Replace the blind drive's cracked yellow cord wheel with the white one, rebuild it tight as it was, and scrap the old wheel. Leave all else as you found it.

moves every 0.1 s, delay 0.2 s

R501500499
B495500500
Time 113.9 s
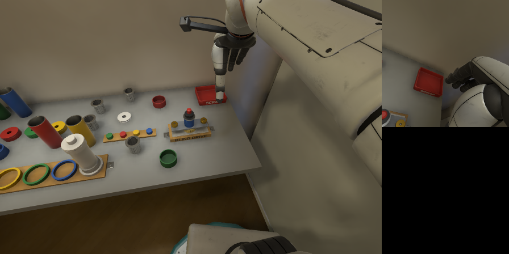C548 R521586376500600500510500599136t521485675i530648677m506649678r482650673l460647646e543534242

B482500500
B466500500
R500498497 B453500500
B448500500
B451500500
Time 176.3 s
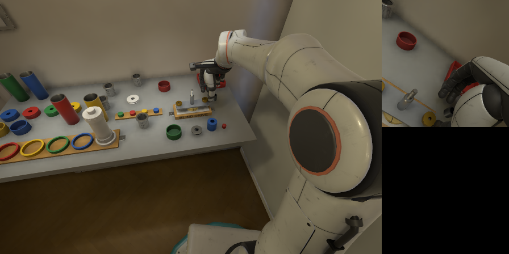C548 R517625410500600500482500598045t519534677i534600678m509601678r486557593l470555585e538535278

R506499498m500495500
R506499492t502505500i500496500m500495500
R501498483t501504500i500496500m500495500
R493498480t500503500i500496500m500495500
R488498483t500504500i500496500m500495500
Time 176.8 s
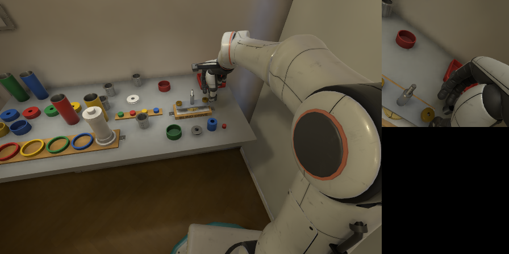C548 R518625406500600500482500598033t521541677i534595678m509594678r486557593l470555585e539534274

R489499489i500496500m500495500
R493499495t500504500i500496500m500495500
R497499498t500504500i500496500m500495500
Rt500504500i500496500m500495500
Rt500499500i500495500m500498500
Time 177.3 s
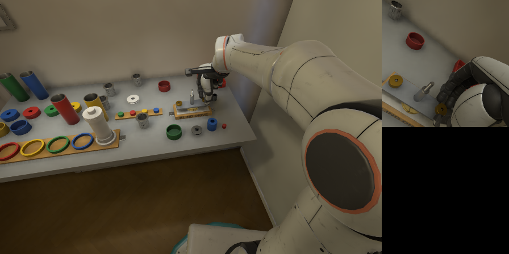C548 R514624401500600500482500598021t521545677i534589678m509586678r486557593l470555585e538533270

Ri500495500m500500499
Ri500495500
Rt500503499i500500499m500498499
Rt501510498i499498499m500495499r500500498l500500498
Rt501515496i499495498m500492498r500500496l501500496
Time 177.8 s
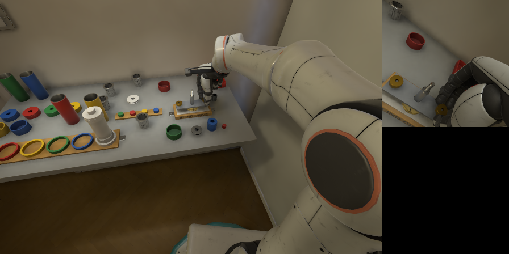C548 R514624401500600500482500598018t521545677i534584678m509585678r486557593l470555585e538533270

Rt501513497r500500496l501501496
R501498500i499494498r500500496l501501496
R501496499r500500496l501501496
R500496499r500501496
Rr500501496l500501497
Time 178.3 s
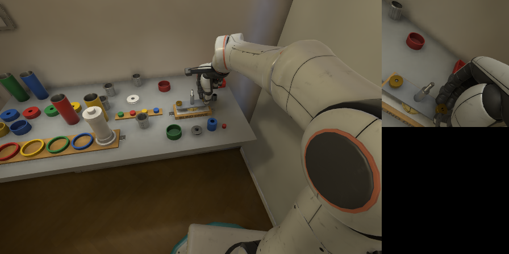C548 R514624401500600500482500598015t522547677i534583678m509584678r486557587l470557578e538533270

Rm499493497r499501496l500501497
hold
Rr499501497l500501497
R501493499
R502485499500501500500
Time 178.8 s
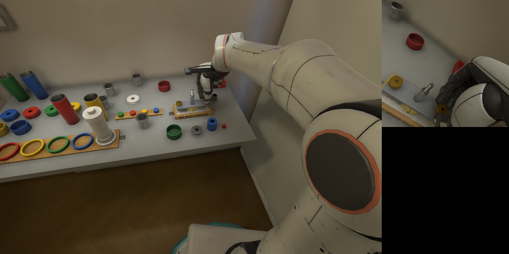C548 R514623401500600500482500598015t522547677i534583678m508584678r486559581l469558574e538533270

R508483497500502500500r500502498l500501499
R518490494500504500500t500511497i499495499
R529504492500507500500r500502499
R536520490500510500500
R537531489500511500500t500513496i499495498m500492496
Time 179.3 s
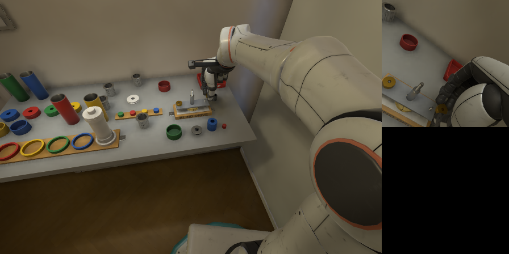C548 R521619400500600500488500599015t522547677i534583678m508584678r486561579l469560572e539533266

R533535490500510500500t500515496i499494498m500491496
R522532493500507500500t500517495i499493498
R510524497500504499500
R503514499
R500505499t500515496i499494498
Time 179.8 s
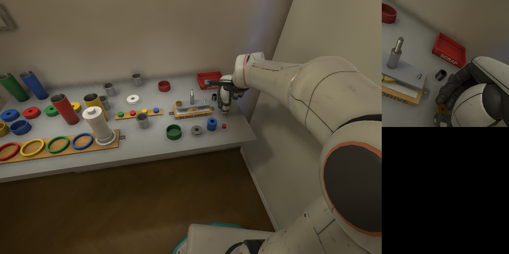C548 R534636396499600500504500600014t521547676i534583678m509583678r486561580l469560572e540533265

Rt501516495m500491496
hold
hold
Rt500507498i499497499m500495498
Rt500499500i499500500m499500500
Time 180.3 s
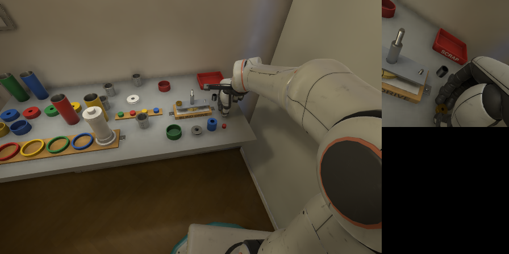C548 R534637396500600500504500600014t521548676i534583678m509584678r486561580l469560572e540533266

R500500499t500499500i500501500m500501500
Rt500498500i500502500m500501500
Rt500498500i500502500m500502500
Rt500496500i500503500m500503500
R500494500t500490500i500511499m500510499r500500504l500500503
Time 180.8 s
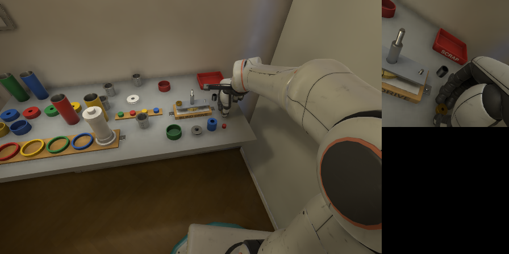C548 R534637395500600500504500600019t521545676i534586678m509586678r486561580l469560572e540533266

R500485500t500483500i500516499m500514499r500499506l501497507
R495473500t500488500i500512500m500511500r500495507l502495506
R487464499500499500500t500496500r500497507l501498506
R477461499500498500500r500501505l500501504
R469463499r500501505l500501504
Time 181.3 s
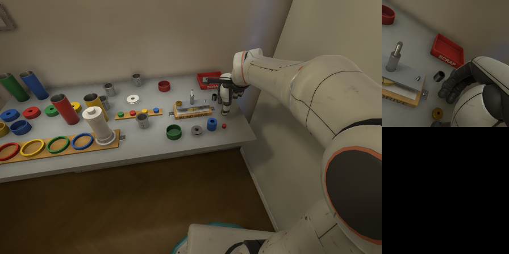C548 R530624396500600500503500600049t521531676i534601678m509600678r486557589l469556581e540533263

R462468500500498500500t500501500
R457471500
R456476500499498501500r500499502l501499501
R455479501499498501500r500499501
R456485501500498501500
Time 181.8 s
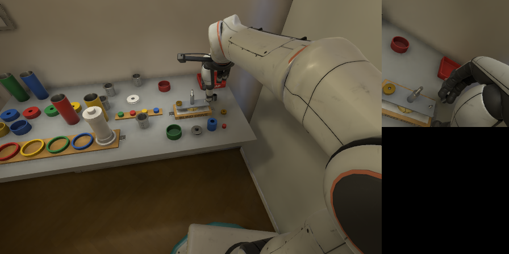C548 R508609396500600500500500600047t521532676i534601678m509600678r486557593l470556584e539533262

R456492500500498501500
R462503500500498501500
R469515500
R481523500500499501500
R491526500
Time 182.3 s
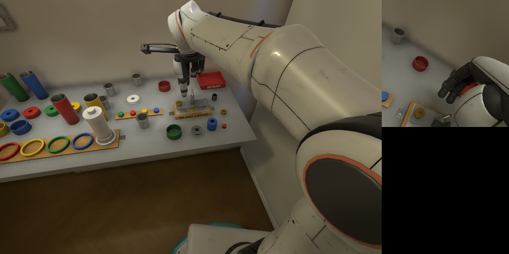C548 R489609397501600500497500600047t521532676i534601678m509600678r486557594l470555584e535533268

R498519499500499501500
R500508499
R501500499
hold
hold
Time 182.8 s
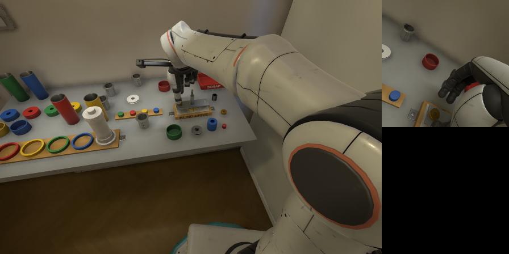C548 R486617396500600500496500600047t521532676i534601678m509600678r486557594l470555584e534534270

hold
hold
R502499500
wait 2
R501501499m500499500
R501509499t500506500i500494500m500494500
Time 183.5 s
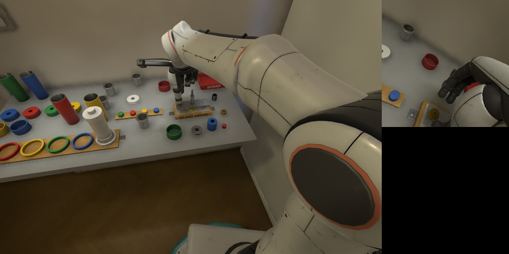C548 R486617397500600500496500600047t521532676i534601678m509600678r486557594l470555584e534534270

R500517499t500511500i500489500m500488500
R500520499t500511500i500488500m500488500
R501515499t500510500i499488500m500488500
R501508499t500510500i499490500m500495500
Rt500501500i500495500m500495500
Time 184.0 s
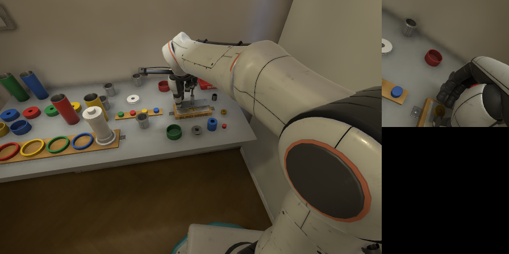C548 R486625396500600500496500600020t521545677i534586678m509585678r486557594l470555584e534534272

Rt500505498i500499499m500496498
Rt502518494i499493497m500490496r500501497l500501497
Rt503530489i497487495m499486493r500500496l501500496
R501499499t503533487i497486495m499484492r500500496l501501496
Rt503533487i497486495m499483492r500500496l501501496
Rt503532488r500500496
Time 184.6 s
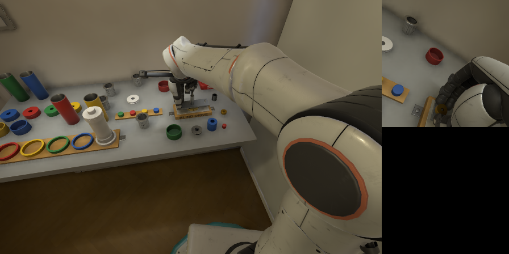C548 R486625396500600500496500600015t522547676i533583677m509583678r486557590l470556581e534534272

Ri498485495r500501496l500501497
Rr500501496l500501497
hold
Ri497486495r499501496l500501497
R501499499500498500500
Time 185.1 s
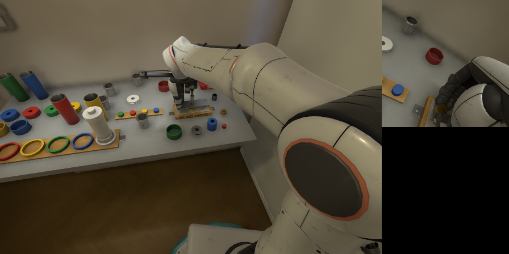C548 R486625396500600500496500600014t522547676i534582677m509583678r486558584l470558576e534534272

R501499499500490500500
R501499499500482500500r500502498l500501498
R501499499500478500500
R501499499500477500500
R501499499500477501500
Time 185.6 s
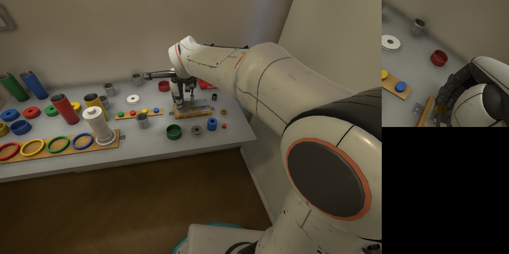C548 R486625396500600500478500598014t522547676i534582678m509583678r486560580l469559573e535534271

R501499499500477501500
R501499500500476501500
R501499500500475501500
R501499500500474501500
R501499500500472500500
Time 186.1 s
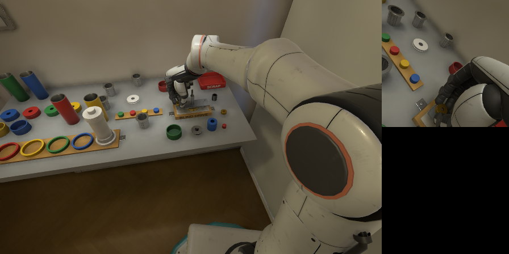C548 R487625396501600500439500579014t521547676i534582678m509583678r486560580l469560572e536535276

R500498500500474500500
R500498499499485501500
hold
hold
hold
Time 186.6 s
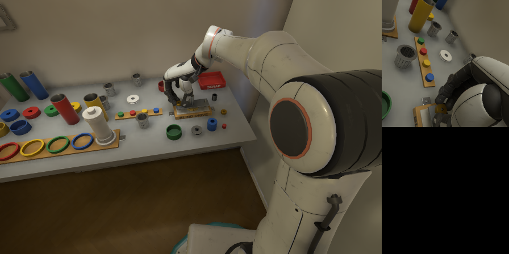C548 R487625396500600500413500550013t521547676i535582678m509582677r486560580l469560572e535537284

Rt503529489i496487495m499487494r499501499
Rt501514496i498494498m500494498
Rt500499500i501500500m501500500r500499500
Ri501501500m500501500r501499500
R501499499t500499500i500502500m500501500
Rt500499500i499502500m500502500
Rt500497500i500504500m500504500
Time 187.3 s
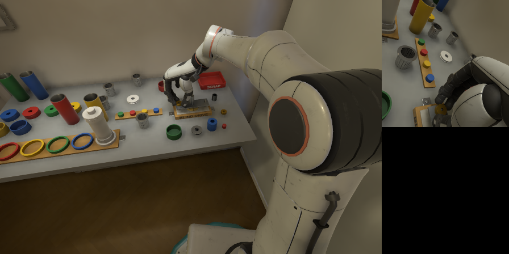C548 R487625397500600500413500550018t521544676i535584678m509584678r486560579l469560572e535537285

Rt500491500i500512500m500512500r500497504l501498505
Rt500487500i500515500m500517499r499498509l500498504
Rt500491500i499512500m500512500r499499507l501497508
Rt500496500m500505500r500500504l500499505
Rr500500503l500500504
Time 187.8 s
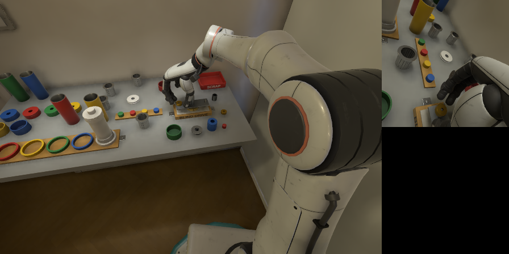C548 R487625396500600500413500550047t521532676i534600678m509601678r486558587l469556579e535537285

Rr500500503l500500502
R496499502500505500500r500500503l501500502
R491498507500513500500r500500503l501500502
R493498514501518500500r500500503l501500502
R501498522501519500500l500499502
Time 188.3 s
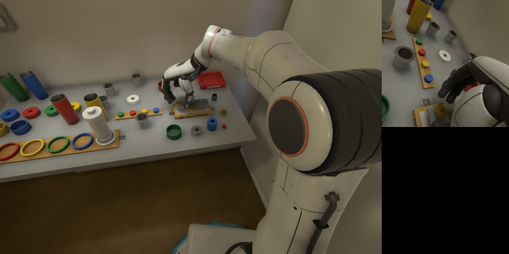C548 R485625398500600499418500558048t521532676i534601678m509601678r486557591l470557583e535537284

R499499524501519500500t500503500
R491499522501520500500
R482498510501518500500t502507500l501500500
R479498495501514500500t504506500
R486498481501508500500t506503500
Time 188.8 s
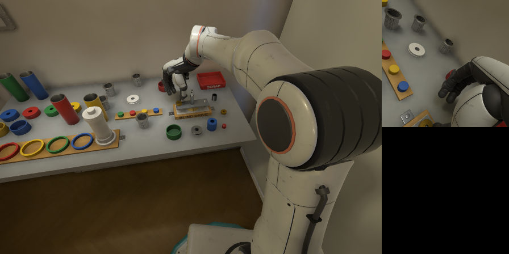C548 R481625408500600499443501582047t516532676i534601678m509601678r486557593l469556584e532538287

R498499472501504500500t507498500
R514500477t504495500
R525500488t501491501
R525500504t497491501
R519500518t493493501
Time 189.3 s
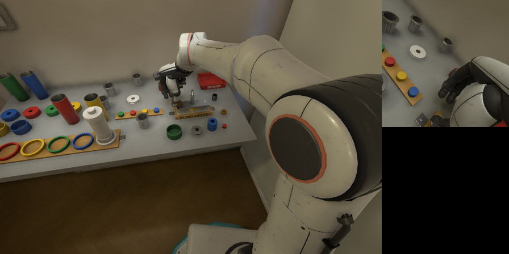C548 R483625400500600500450500587046t529534676i534601678m509601678r486557593l470556584e534535277

R505499524t491499500
R491499523t492507500
R479499512t497510499
R474499495t502511499
R482498480t506507500
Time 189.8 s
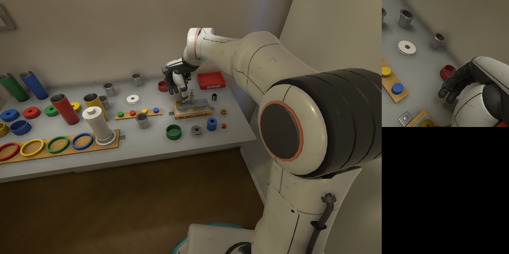C548 R481625408500600500449501586049t512531676i534601678m509601678r486557593l470556584e532538285

R495499471t512502501
R513499476t509495502
R525501487t505488502
R526500504t499488502
R519500518t493490501
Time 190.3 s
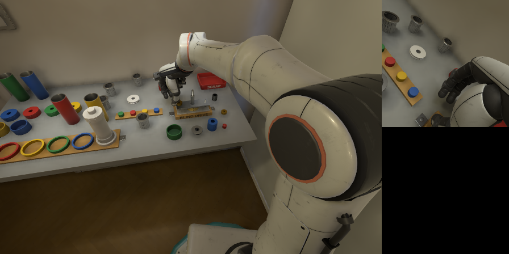C548 R483625400500600500450500587044t530535677i534601678m509601678r486557593l470556584e534535277

R506499524t491497500
R491499523t492506499
R479499512t497510499
R473499496t502511499
R481499480t506509499
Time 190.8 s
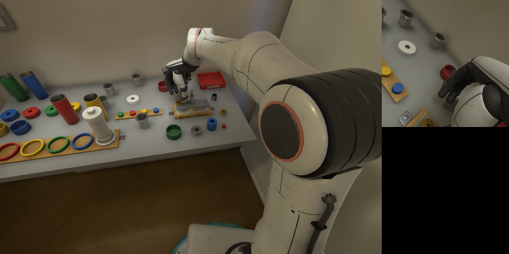C548 R481625409500600500449500586050t512529676i534601678m509601678r486557593l470556584e532538285

R495499470t512503501
R512500475t510495502
R525501488t505488503
R526500504t499488502
R520500517t495492501
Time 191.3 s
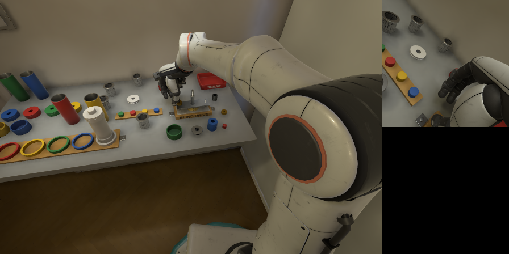C548 R483625400500600500450500587047t529533677i534601678m509601678r486557593l470556584e534535278

R504499524t494500499
R490499523t496505499
R480499513t499508499
R476499500t503508499
R479499488
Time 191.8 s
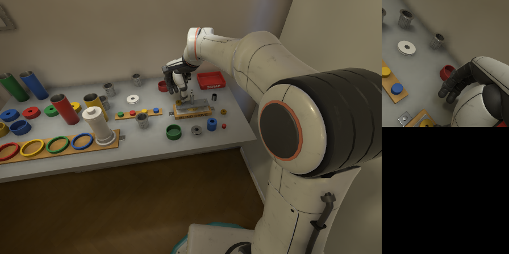C548 R482625409500600499450501586050t516530676i534601678m509601678r486557593l470556584e532538286

R488500479t505500500
R500499477t502499501
R511499479t501498501
R519499488t499499500
R523499499t499499500
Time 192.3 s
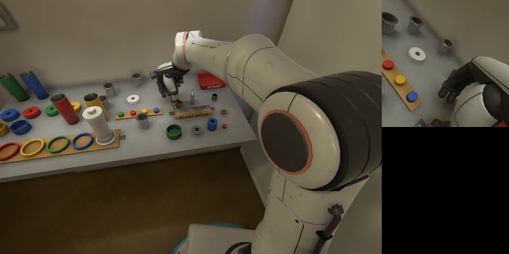C548 R479625400500600500450500587046t523533677i534601678m509601678r486557593l470556584e533535279

R521500510
R515499519t497502500
R507499517t497505499
R502499509t499507499
Rt501506499
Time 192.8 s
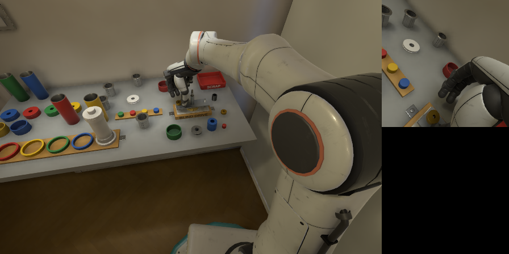C548 R487625405500600500450500586050t519529677i534601678m509601678r486557593l470556584e534536281

hold
Rt502502500
hold
Rt503500500
R499498499
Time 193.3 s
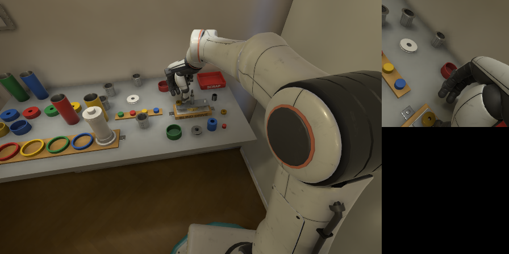C548 R487625405500600500450500586045t519534676i534601678m509601678r486557593l470556584e534536282

Rt503500501
Rt504500501
hold
hold
R493500506t505500500
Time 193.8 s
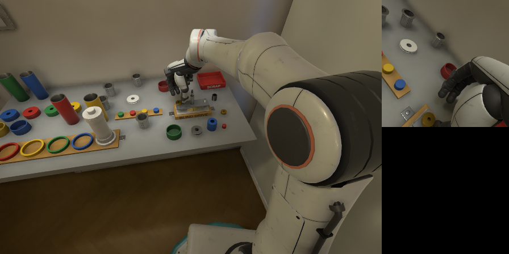C548 R486625406500600500450500586047t520533677i534601678m509601678r486557593l470556584e534536282

R485500512
R479500507
R477499497t505500500
R482499485
R491499478t499498500
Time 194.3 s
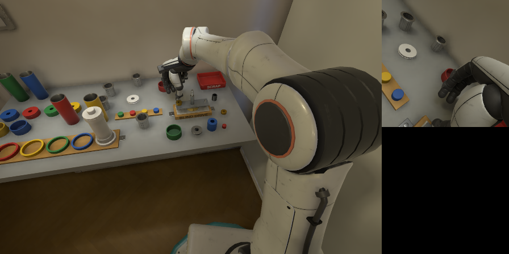C548 R478625408500600500450500586046t525533677i534601678m509601678r486557593l470556584e531538286

R504499478t497499500
R513499481
R521499491t498500500
R523499501
R519499513
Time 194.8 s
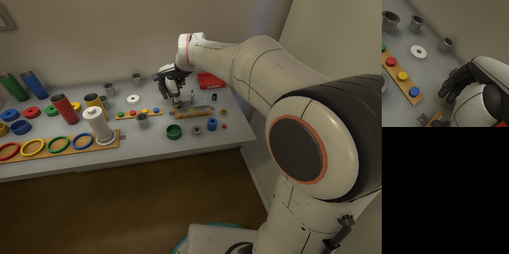C548 R481625399500600500450499587048t523532677i534601678m509601678r486557593l470556584e534535277

R510498521t497503499
R498499523t498506499
R487499520t500508499
R479499510t503507499
R477499497t503504500
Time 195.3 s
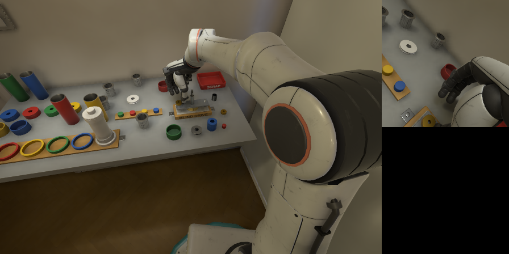C548 R484625408500600499450500586048t518532676i534601678m509601678r486557593l470556584e532537285

R482499486t504500500
R491499479t502498500
R504499478t500497500
R513499481
R521499491
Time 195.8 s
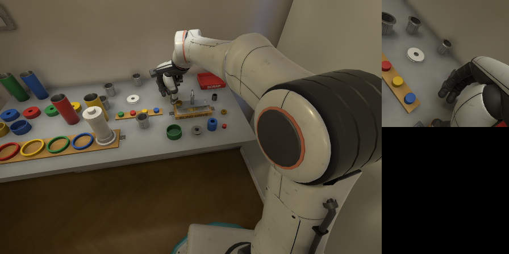C548 R478625401500600500450500587046t522533676i534601678m509601678r486557593l470556584e532536280

R523499502t499499501
R519499513
R512498520t497503500
R506499516t498506499
Rt500508499
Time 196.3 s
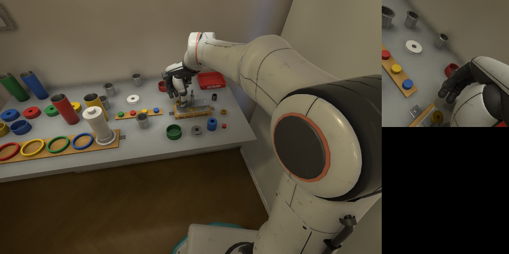C548 R486625404500600500450500587053t520526677i534601678m509601678r486557593l470556584e534536280

Rt502506499
hold
Rt503504500
Rt504503500
Rm500499500
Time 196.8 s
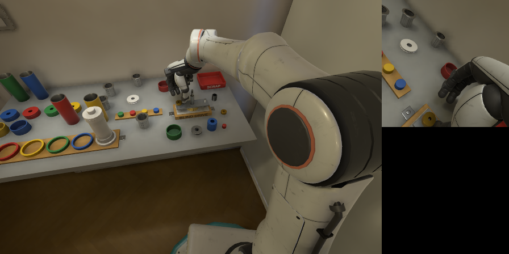C548 R486625405500600500450500586046t519534676i534601678m509601678r486557593l470556584e534536282

R503499499t503505500i500496500m500495500
R507499500
R508498493i500496500m500495500
R506498483t500504500i500496500m500495500
R500498479t500503500i500496500m500495500
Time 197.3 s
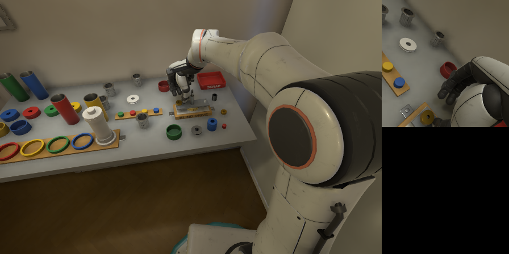C548 R489625404500600500450500586037t521538676i534597678m509596678r486557593l470556584e534536280

R494498480t500503500i500496500m500495500
R493498486t500504500i500496500m500495500
R496499494t500504500i500496500m500495500
R498499498t500504500i500496500m500495500
Rt500504500i500495500m500495500
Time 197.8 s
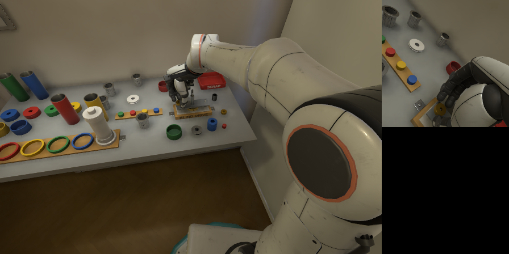C548 R487624397500600500450500587024t522544677i534590678m509587678r486557593l470556584e536534273

R501499499t500499500i500495500m500495500
Ri500495500m500501500
Ri500495500
Ri500495500
Rt500503500i500499500m500498500
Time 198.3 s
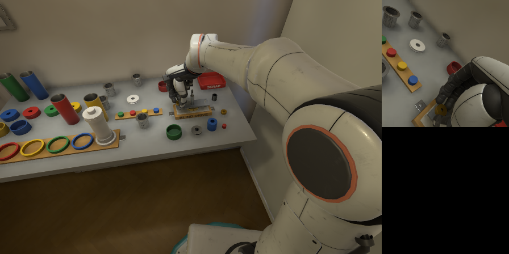C548 R486624396500600500450500587020t521543677i534583678m509585678r486557593l470556584e535534273

Rt500508499i499498499m500495499r500500498l500500498
Rt501509498i499498498m500495498r500500496l501500496
Rt501509497i499496498m500495498r500500496
Rt501510497i499495498r500500496l501501496
Rt500511497m499494498r500500496l501501496
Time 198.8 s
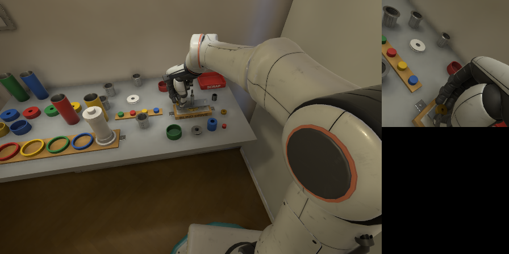C548 R486624396500600500450500587016t522546676i534583678m509584678r486557589l470556581e535534273

R501499499r500501496
Ri499494498m499493497r500501496l500501497
Rt501511497r499501496l500500497
Rt501512497r499501496l500501497
Rr499501497l500501497
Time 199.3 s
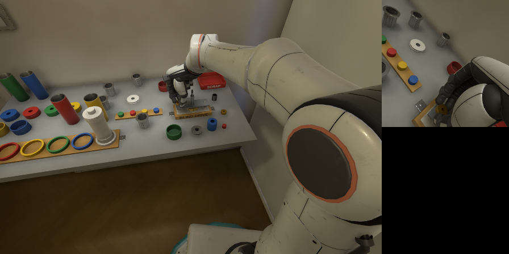C548 R486624396500600500450500587015t521546676i534582677m508583678r486558583l470557575e536534273

R501497499t501513496i498494498r500502498l500501498
R501496499m500493497r500502498l500501498
Ri499493498l500501499
R501498500t501513496i499493498r499502499
Rt500514496
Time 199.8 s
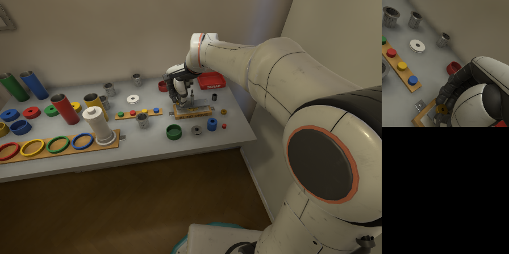C548 R486624396500600500450500587015t522547676i534582678m509583678r486560580l469559572e536534273

Rm500492497
R501496499i498493498
R500489499500499500500t501515496
R497483502501498500500i498492497
R488483509500495500500
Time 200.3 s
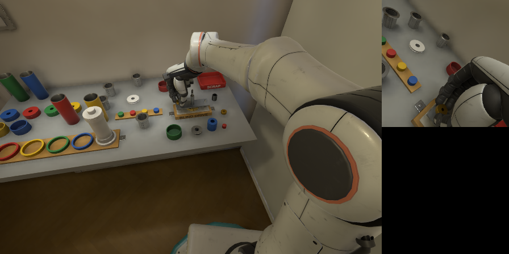C548 R486621397500600500449500586015t521547676i533582678m509583678r485561580l469559572e536534273

R478489516500491500500
R470501522500487500500
R466512525500485500500
R465520526500484501500
R468524525501484501500
